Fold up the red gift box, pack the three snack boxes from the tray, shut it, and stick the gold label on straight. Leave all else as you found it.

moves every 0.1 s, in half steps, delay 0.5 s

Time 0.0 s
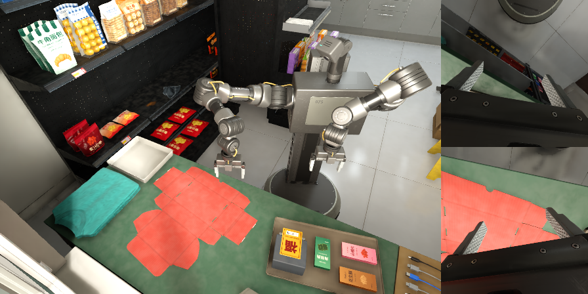C544 R497744450500600500599500488110e474660504 L605736446500600500599500488110e657628451

hold
R500498500 L500498500
R500492500e500492500 L500492500e500492500
R500484500e500484500 L500484500e500484500
R500474500e500474500 L502474501e500474500
R502466501e500466500 L502466501e500466500
R502458501e500458500 L502458501e500458500
R502450501e500452500 L500450500e500452500
R500444500e500448500 L500444500e502448501
R500438500e502446501 L500440500e503444502
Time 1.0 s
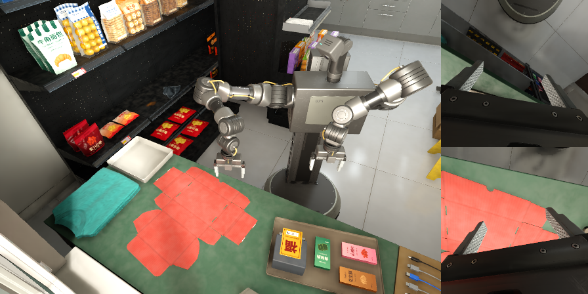C544 R497742450500600500599500488110e474657504 L605733446500600500599500488110e657625452

R500442500e502446501 L500442500e503446502
R500448500e500450500 L500448500e502450501
R500452500e500452500 L500452500e500452500
R500452500e500452500 L500454500e500452500
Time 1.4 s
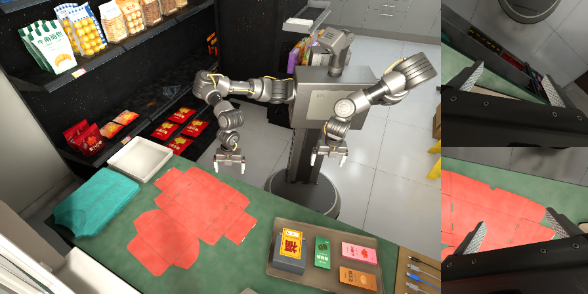C544 R497733450500600500599500488110e474649504 L605724446500600500599500488110e657617452

R500452500e500452500 L500452500e500452500
R502452501e500452500 L502454501e500452500
R502452501e500452500 L502450501e500452500
R502454501e500454500 L503454500e500454500
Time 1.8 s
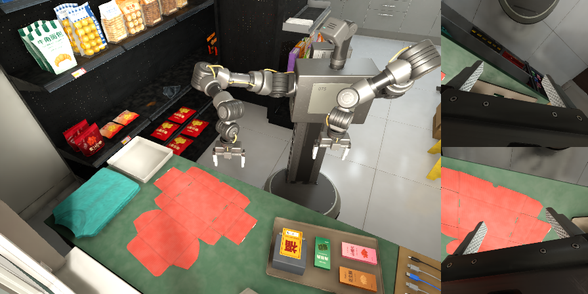C544 R497721450500600500599500488110e474639504 L605713446500600500599500488110e658607452

R500454500e500454500 L500454500e500454500
R500454500e500454500 L500456500e498454499
R500450500e500452500 L500452500e500452500
R500450500e500452500 L500450500e500452500
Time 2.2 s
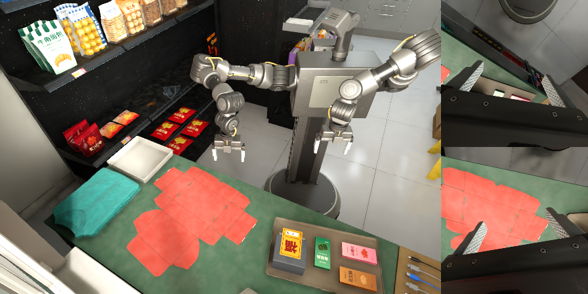C544 R497713450500600500599500488110e474630504 L605705447500600500599500488110e658598452

R500452500e500454500 L500452500e500452500
R500456500e501454498 L500454500e498454499
R500452500e500452500 L500452500e500452500
R500452500e500452500 L500452500e500452500
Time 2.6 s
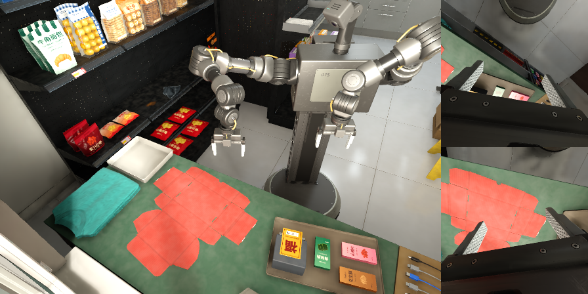C544 R497703450500600500599500488110e474621504 L605695446500600500599500488110e658589452

R503452500e500452500 L502454501e500452500
R502454501e500454500 L502454501e500454500
R502454501e500454500 L502454501e500454500
R500454500e500454500 L501452498e500454500
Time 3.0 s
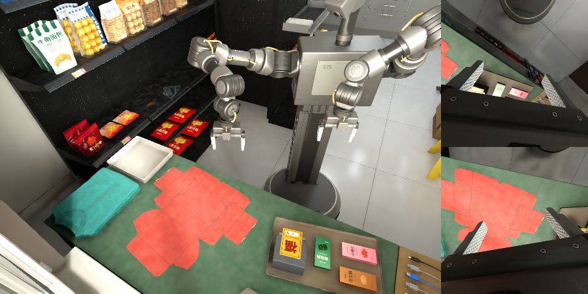C544 R496695450500600500599500488110e474613504 L605686446500600500599500488110e658580452

R500454500e500454500 L501452498e500454500
R500452500e500454500 L500454500e500454500
R500454500e500454500 L500456500e498454499
R500452500e500452500 L500454500e498452499
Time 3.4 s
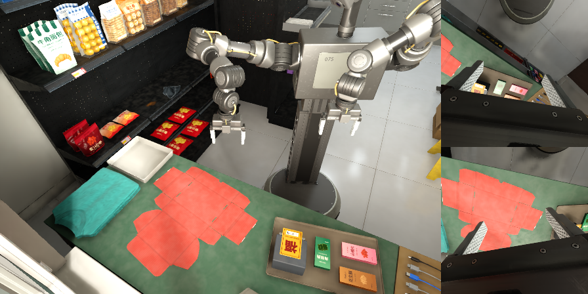C544 R497687450500600500599500488110e474604504 L605678447500600500599500488110e658571452

R502452501e500450500 L502452501e500452500
R502454501e500452500 L502454501e500454500
R503452500e500452500 L502452501e500454500
R501452498e500454500 L500452500e500454500
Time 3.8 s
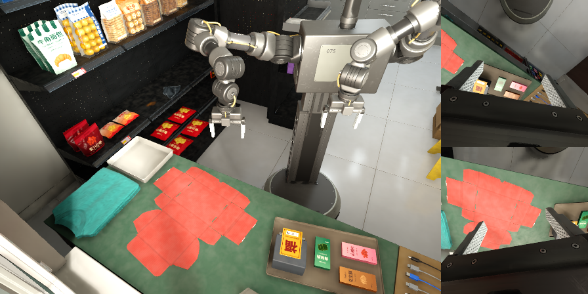C544 R497678450500600500599500488110e474595504 L605670446500600500599500488110e658563452

R500454500e500456500 L500456500e498456499
R500464500e498458499 L500464500e497460498
R500472500e500464497 L500472500e496466495
R500480500e500474497 L500480500e498476496
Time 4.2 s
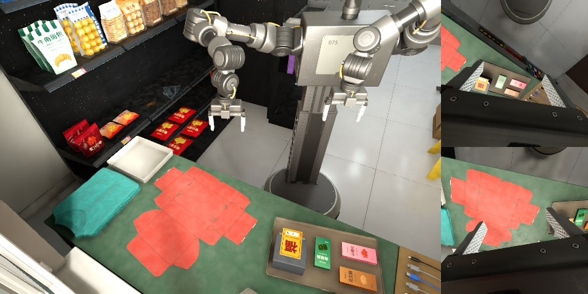C544 R497670450500600500599500488110e474586504 L605661446500600500599500488110e658554452

hold
L502496501
hold
L500496500
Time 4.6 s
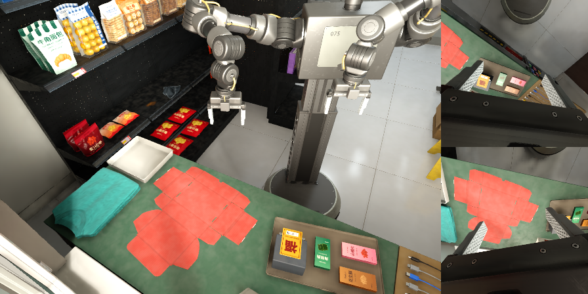C544 R497662450500600500599500488110e474578504 L605654446500600500599500488110e657546452

hold
hold
B500500499
B500500495
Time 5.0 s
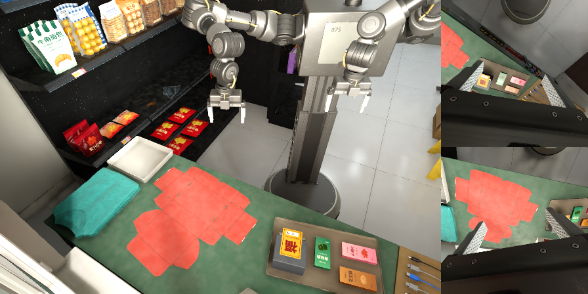C544 R497661450500600500599500488110e474577504 L605653447500600500599500488110e657545451

B500500487
B500500477
R498498503 B500500468
B500500461
B500500453
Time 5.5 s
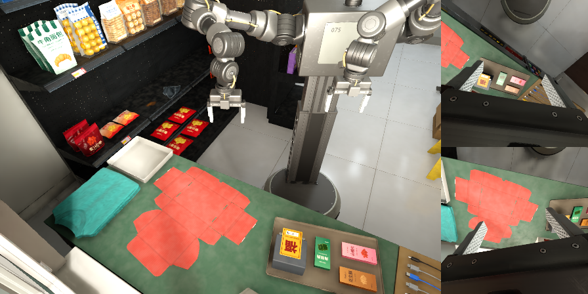C544 R496661450500600500599500487110e474577505 L604653446500600500599500488110e657545451

R500500503 B500500446
L499500502 B500500439
B500500433
R499498502 B500500427
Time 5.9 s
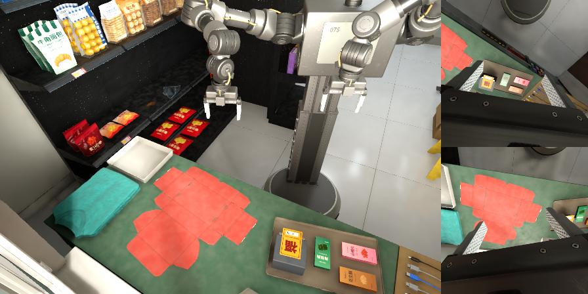C544 R489661462500600500598500479110e471577518 L597653448500600500598500479110e649545449

B500500423
B500500419
R500500503 B500500416
L502498501 B500500414
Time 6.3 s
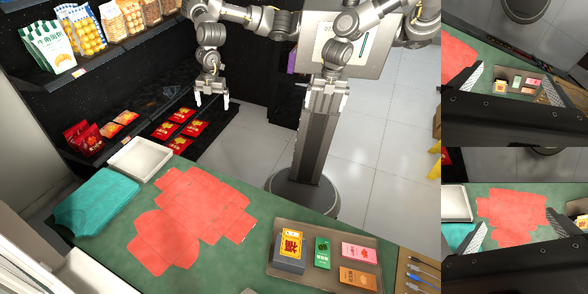C544 R479661482500600500594500466110e469577544 L584653454500600500594500466110e633545447

B500500413
B500500412
B500500413
R503498500 B500500415
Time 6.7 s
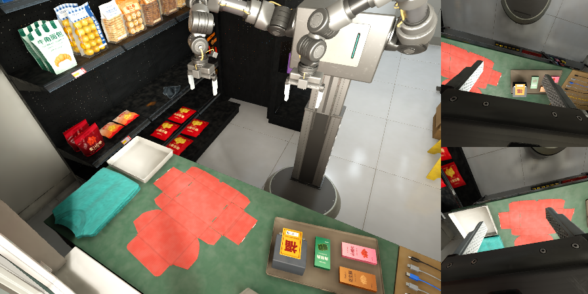C544 R469661516500600500584500445110e474577580 L565653466500600500584500446110e611545447

B500500416
B500500418
B500500423
B500500427
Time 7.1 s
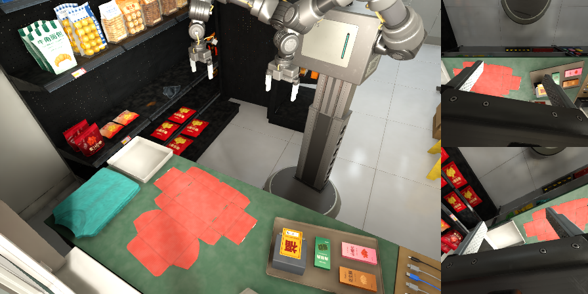C544 R468661556500600500568500426110e489577617 L548652483500600500568500426110e589545454

B500500433
B500500441
R500498497 B500500447
L501500496 B500500454
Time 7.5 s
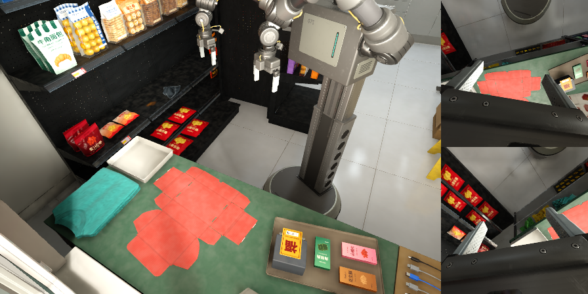C544 R478661597500600500546500411110e510577646 L536652506500600500546500411110e570545465

B500500462
R500500497 B500500469
R498500496 B500500478
B500500487
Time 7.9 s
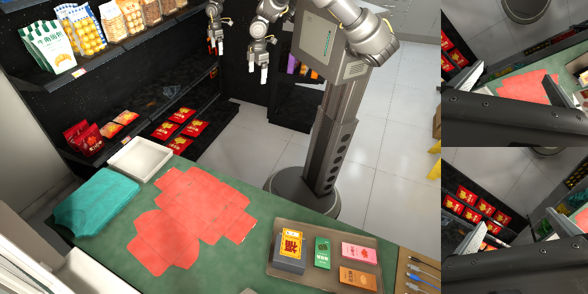C544 R490661622500600500530500404110e530577665 L531652522500600500530500405110e557545476

R499498494 L501500496 B501500495
B508500500
B520500501
B534500501
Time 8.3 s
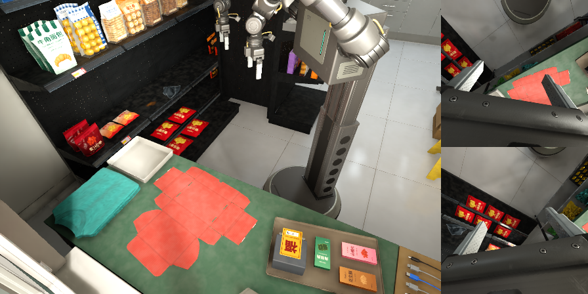C544 R498661635500600500521500402110e542577673 L530652531500600500521500402110e551545483

B546500501
B555500501
R488506499 B561500500
B566500500
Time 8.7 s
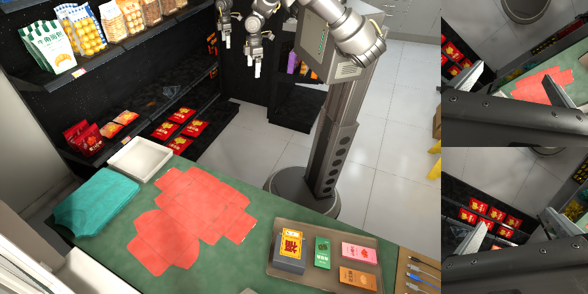C544 R498660635500600500520500402110e540577673 L529652531499600500520500402110e548545483

B568500500
B566500501
B562500501
B555500501
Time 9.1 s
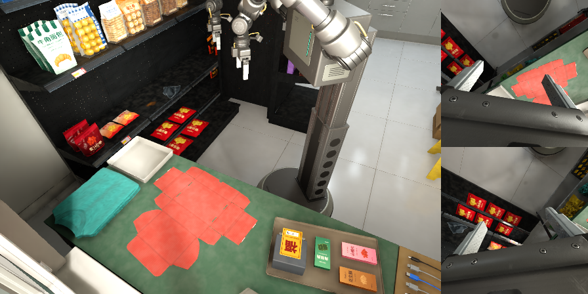C544 R478661631500600500520500402110e519577669 L509653527500600500520500402110e527545478

B548500500
B536500500
B523500500
B510500501
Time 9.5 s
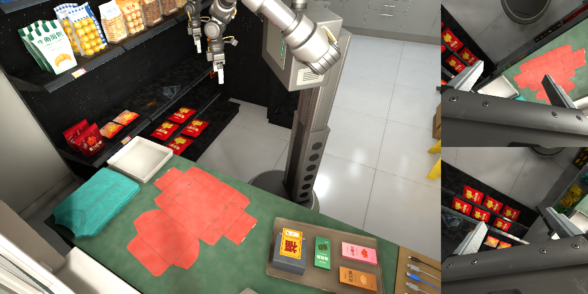C544 R451661625500600500520500402110e492577663 L482653521500600500520500402110e500545473

B502500508
B499500520
R504496498 B499500536
R495500494 B500500551
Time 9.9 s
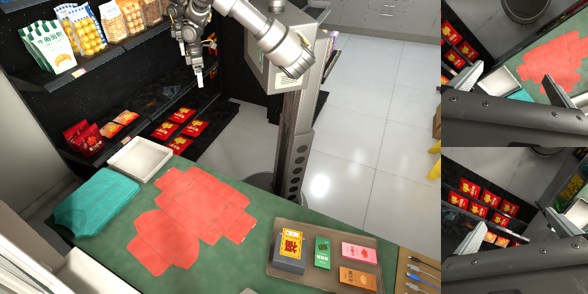C544 R431662621501600500520500402110e476577660 L462653517500600500520500402110e485545469

L492502491 B500500562
R493500492 L494502491 B500500570
R499498494 B500500575
B500500577
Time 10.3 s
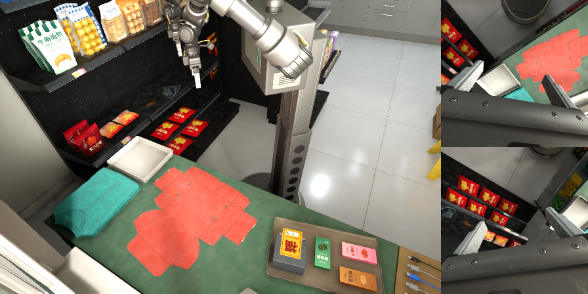C544 R428661615500600500525500403110e469577656 L465652513499600500525500403110e488545466

B500500576
B500500570
B500500564
B500500552
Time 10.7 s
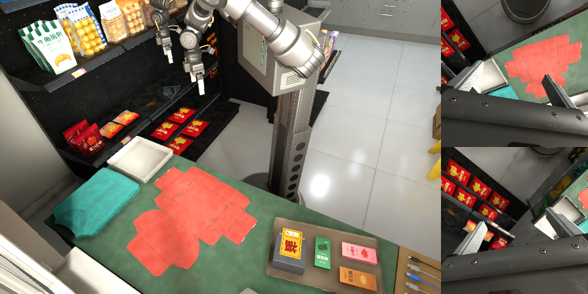C544 R414661591500600500541500409110e446577636 L467653496500600500541500409110e501545453

R500500503 B500500539
L502498504 B500500523
R502498507
R501500508 L500498507
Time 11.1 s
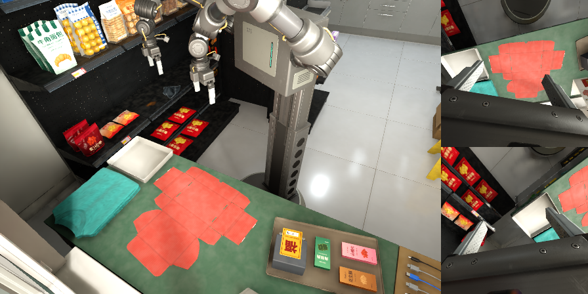C544 R405661559500600500559500419110e426577610 L476652478500600500559500419110e517545442

hold
hold
hold
hold
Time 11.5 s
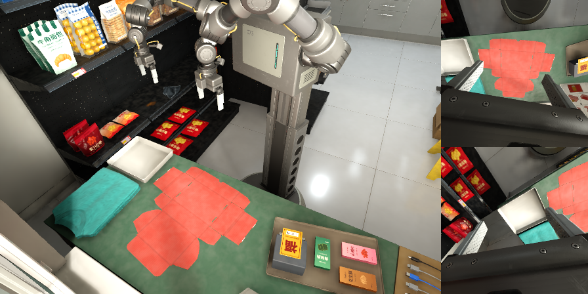C544 R402661543500600500567500426110e420577599 L481652469500600500567500426110e524545439

hold
hold
hold
hold
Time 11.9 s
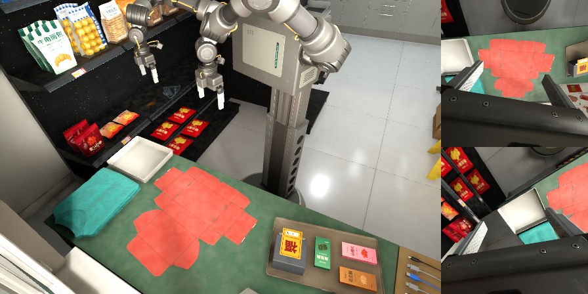C544 R402661545500600500567500425110e421577600 L481652471500600500567500425110e524545440

hold
R508524476500486510460 L500528463508466503460
R518548453500472517460 L500556427515432504460
R527564438498462523460 L500578400519406504460
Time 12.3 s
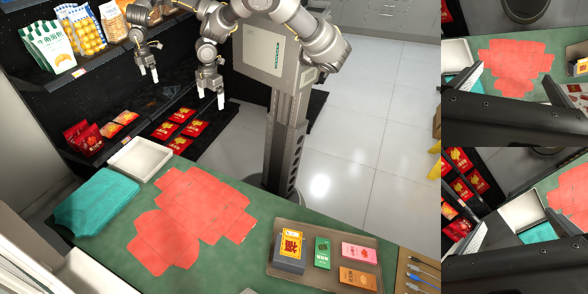C544 R402661544500600500567500425110e421577600 L481652470500600500567500425110e524545440

R527562430496464522469e475528454 L500582393521404506466
R529558434492466521500e476538459 L501582396517404508500
R530554443490470520500e475550464 L504580405517404508500
R533550450487472518500 L505578414514402508500e544594391
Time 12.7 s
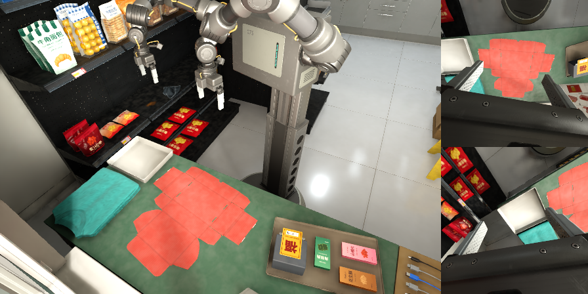C544 R403665542495600500572503431091e419577597 L481657466498600503579504439093e524549432

R532548451487474518500e481550468 L506580412514402508500e551602396
R534546445485474516500e483552470 L507582408513402510500e560612400
R533542442485476516500 L508582406514402511500e560610417
R535540444484478515500 L507582418515402514500e554602435
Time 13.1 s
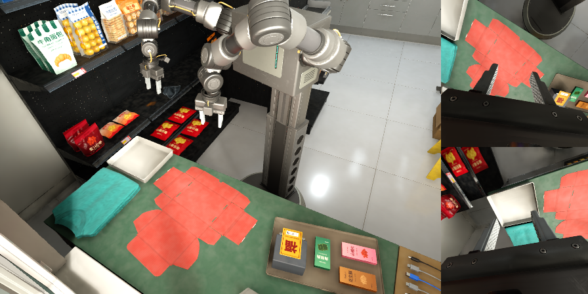C544 R408675530483598495584511446060e414583589 L481670448491599512599510491059e528564409

R536538449484478515500 L502576431516402515500
R535538454482480514500 L494572448517404518500
R534536455482482514500 L487568460518404519500
R532534454481486516500 L482564471522406521500
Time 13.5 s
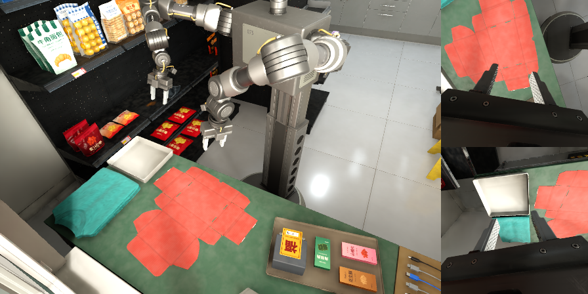C544 R414684521474595483590517460060e411593582 L482685432478597511584513552059e538584391

R533532452481488516500 L481560476525408524500e517580490
R535530454484490515500 L483556480525408526500
R536526455484490515500 L486552482525408526500
R538522459484492515500 L490548487527408528500
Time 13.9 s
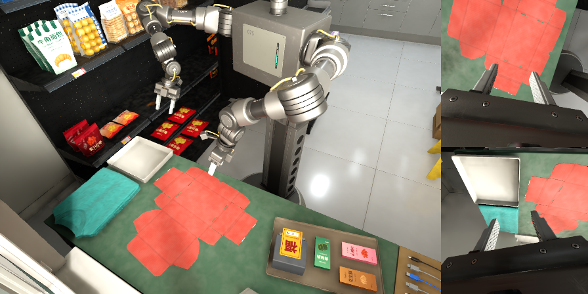C544 R420691511468590469593523470060e409601576 L482700419464593503535511593059e546601383

R540520463484494515500 L492544491530410527500
R542518464486496515500 L496540495531410528500
R541516468489498512500 L498536496531416528500e512574514
R527508478492498507500e510542483 L501524498522444521500
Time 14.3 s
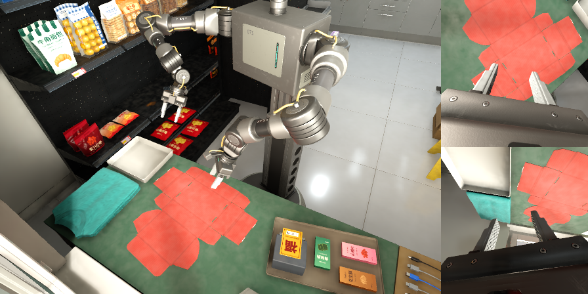C544 R427698501462581456592530475060e408612569 L478712414451586489469494595059e549617382

Re506524502 L501510498510474510500
R503498500
hold
hold
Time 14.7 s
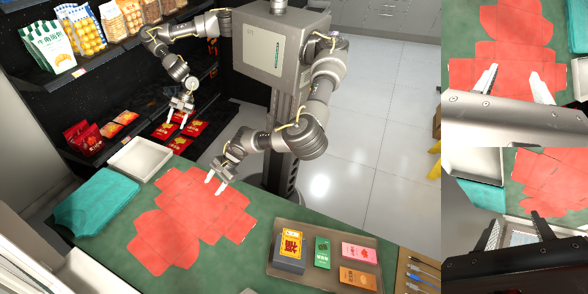C544 R434702494456573448590536475060e410624563 L477720412446581475426468559059e552632384

hold
hold
R501498496
L500500500
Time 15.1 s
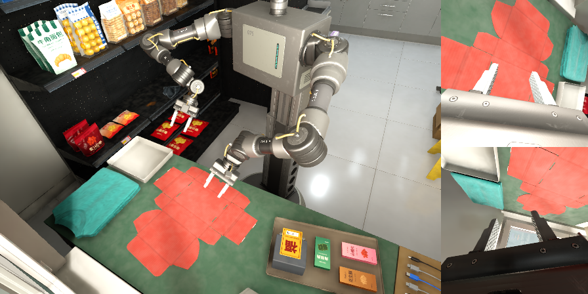C544 R436702493455572446590537474060e410627564 L477721412445579473421462548059e552635385

R500500500
hold
R500500500
hold
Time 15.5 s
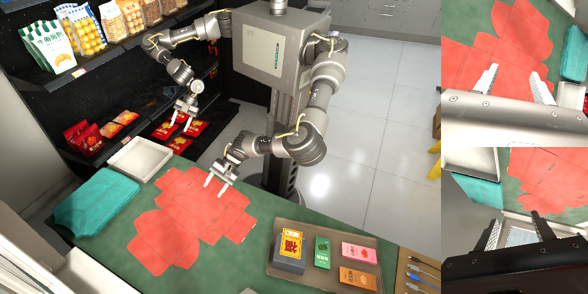C544 R436702493456572446590536475060e410627563 L477722412445579473421463549059e552635385

R506504492499500502500 L502506501508482506500
R519514482e502482424 L504516501520452517500
R525524474e510468363 L509524502531430526500
R516524469499502502500e521476346 L513524502535428526500
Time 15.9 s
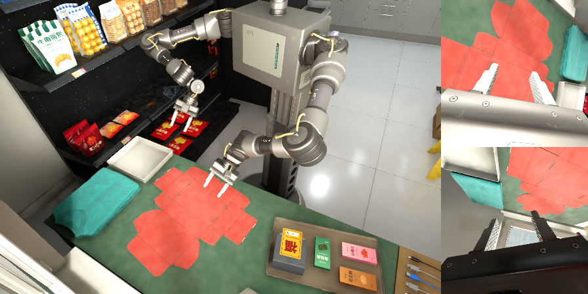C544 R436702493456572446590536475060e410626562 L477722412445579473421463549059e552635385

R508528466e527514398 L515524504534432525500
R504534465500508497500e521544456 L515522506536430525500
R498544466499512494500e518554493 L516520515541422528500
R494550468499518492500e513556502 L517518518546418529500
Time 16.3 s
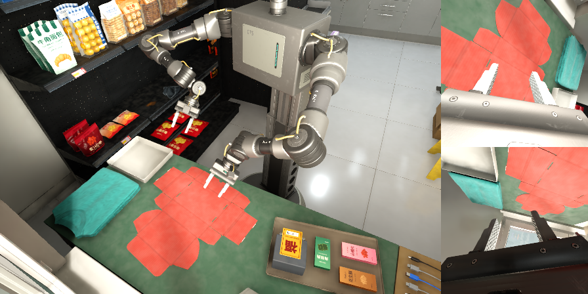C544 R439704490455571446589537474060e411623550 L478724413446578468416452524059e554641386

R496552465500520490500e514550495 L521520518548418529500
R499548464500520487500e518538489 L525520514550420527500
R500548463501520486500e516532482 L529520512550420527500
R498546469501522486500e517534480 L529518514548422526500
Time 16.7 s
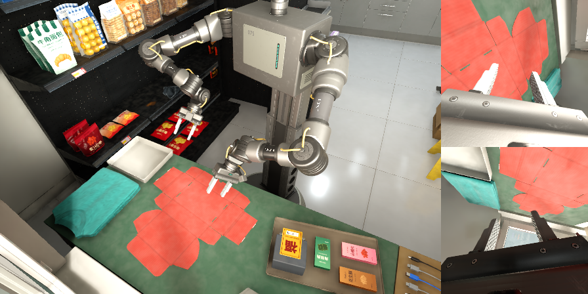C544 R440710483454571447589536471060e415629537 L481728413449577462426438473059e560655391

R498546473500524483500e519532482 L526514515546424525500
R500546480500524480500e514526488 L527512518548426523500
R499544482499522474500e507514500 L528512516546426522500
R502544481498520469500 L532512514546424522500
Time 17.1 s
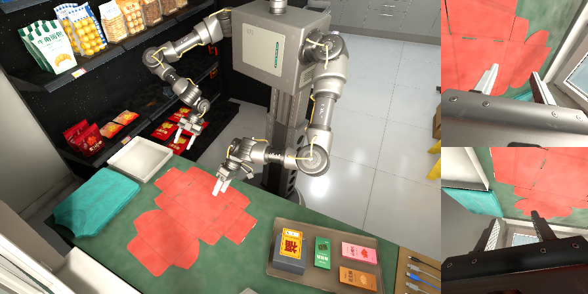C544 R439720477453575453587529459060e418637535 L485732417455581462465446424059e570670399

R505542484498518463500 L533512512544424521500
R506538489496514459500 L534510511544424521500
R506532492493510460500 L534510511540426520500
R504520495494506471500 L525506506528448513500
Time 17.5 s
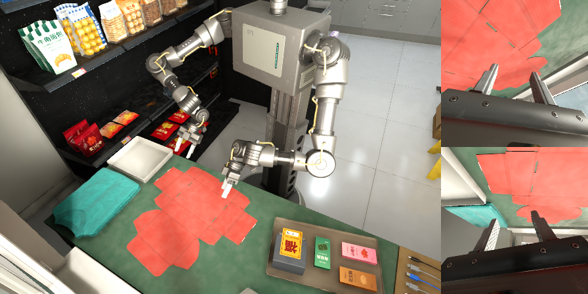C544 R439729472456581461582518446060e421642533 L490735419460586468515471405059e580684413

hold
R502500497498500496500 L501498498503494502500
hold
hold
